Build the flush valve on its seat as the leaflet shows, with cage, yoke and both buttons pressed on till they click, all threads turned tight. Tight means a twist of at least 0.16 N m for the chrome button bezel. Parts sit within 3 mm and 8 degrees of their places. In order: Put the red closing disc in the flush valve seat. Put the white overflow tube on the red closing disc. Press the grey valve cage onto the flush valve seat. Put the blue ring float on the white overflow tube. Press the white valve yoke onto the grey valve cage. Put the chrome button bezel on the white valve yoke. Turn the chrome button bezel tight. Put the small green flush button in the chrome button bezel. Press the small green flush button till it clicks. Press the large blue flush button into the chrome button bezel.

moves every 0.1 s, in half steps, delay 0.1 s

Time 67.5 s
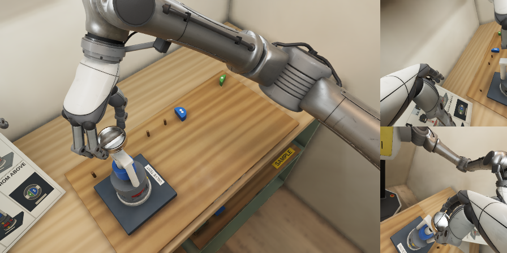C554 R464604314500600500452500412048t513518634i526583636m506581635r489545562e551592338 L412604307500600500519500402104t509510633i525388635m506387635r489387631e405589202

R502508501t499505500m500499500
R503508499t499504499r500499502
R505510498t499504499i500498500
R504508500t498504499r500499502
R504504500t498504499
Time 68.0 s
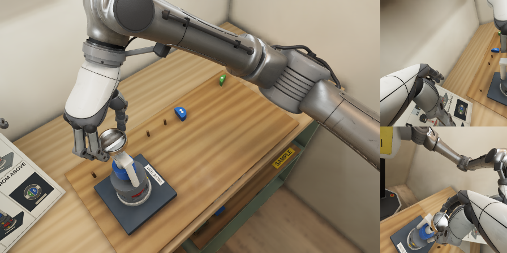C554 R464607314500600500452500412048t513517634i526583636m506582635r489545564e551594338 L412604307500600500519500402104t509510633i525388635m506387635r489387631e405589202

Rt498503500
Rt498503500r500500501
Rt498504500
Rt498503500
R504500500500508500500t499503500
R504498500500518500500t499503499m500499500r500500501
R504498500500528500500t499503499i500499499
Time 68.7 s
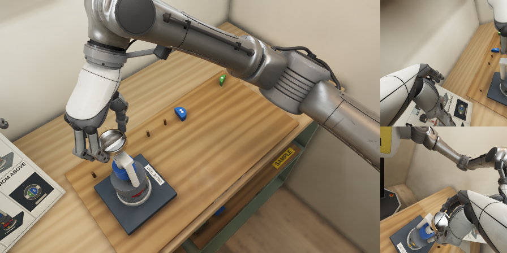C554 R464607314500600500449500414049t513517634i526583636m506582635r489544566e552595339 L412604307500600500519500402104t509510633i525388635m506387635r489387631e405589202

R504500500500538500500t499503500r500500501
R504500500500550500500t499502500r500500501
R504498500502558501500t499502500
R505498498501562503500t499502499
R504498500499562502500t499502499
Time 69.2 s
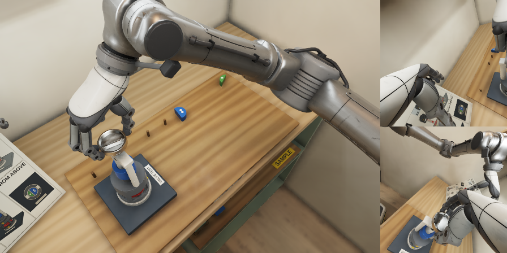C554 R464607314501600500417501444049t513517634i526583635m506583635r489544567e560597343 L412604307500600500519500402104t509510633i525388635m506387635r489387631e405589202

R504498500500562500500t499502500
R503498499500562500500t499502500r500500501
R503498497499562502500t499502500
R505498498502560501500t499502500
R504498500502554501500t499502500
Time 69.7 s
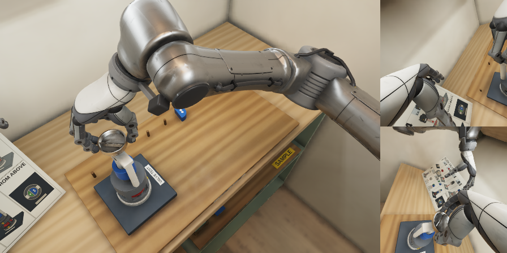C554 R464607314500600499400500493049t513517634i526583635m506583635r489544568e562598344 L412604307500600500519500402104t509510633i525388635m506387635r489387631e405589202

R503498499500544500500t499502500
R503498497500532500500t499502499
R503498499500522500500t499502499
R504500500500512500500t499502499
Rt499502500
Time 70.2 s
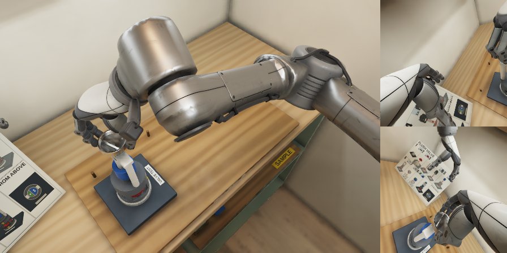C554 R464607314500600499405500531049t513517634i526583635m506583635r489544568e560596343 L412604307500600500519500402104t509510633i525388635m506387635r489387631e405589202

Rt499502500
hold
Rt499502500
R503498499500502500500t500501500i500499500m500499500
R503498499500500500500t500499500i500501500m500501500
R503498497502486501500
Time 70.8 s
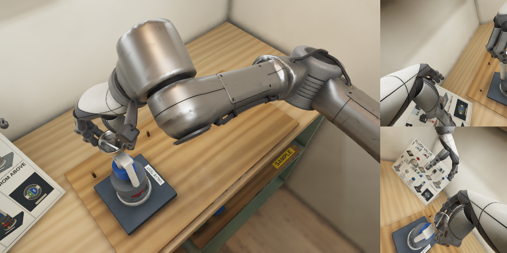C554 R464607314500600500405500532050t513517634i526583635m506583636r489544568e560596343 L412604307500600500519500402104t509510633i525388635m506387635r489387631e405589202

R503498497500466500500t500499500i500502500m500501500
R503498499500448500500t500498500m500502500
R502498501500432500500t500497500i500503500m500503500
R504498500500412500500t500498500
R504498500498396499500m500502500r500500501
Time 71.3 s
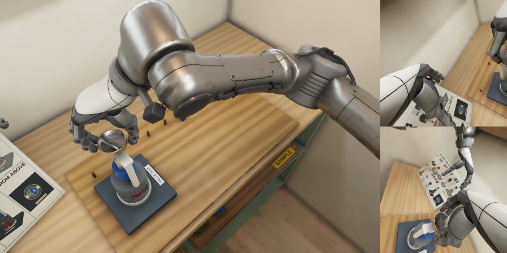C554 R464608314501600501401501488055t513514634i526586635m506586636r489544568e562597344 L412603307500600500519500402104t509510633i525388635m506387635r489387631e405589202

R503496499497390501500r500499502e465494484
R501494498497392501500i499501500r500499502
R503496499500404500500r500499502
R503496499500420500500t500502500i499498500m500498499
R503498497498440499500t501505500i500495500m500495499r500500501
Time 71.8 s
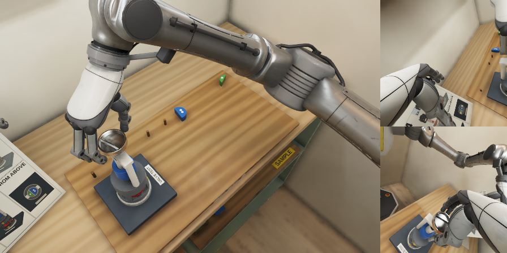C554 R464607314500600501458500409057t513514634i525587635m506587635r489543571e551592338 L411604307500600500519500402104t509510633i525388635m506387635r489387631e405589202

R503498497498456499500m500495500
R504498500501478498500t501504500i500496500m500496500
R504496500503496499500t500499500i500496500m500496500
R505498498502510501500t500501500i500499500m501500500r500500499
R504498500500522500500t500502500
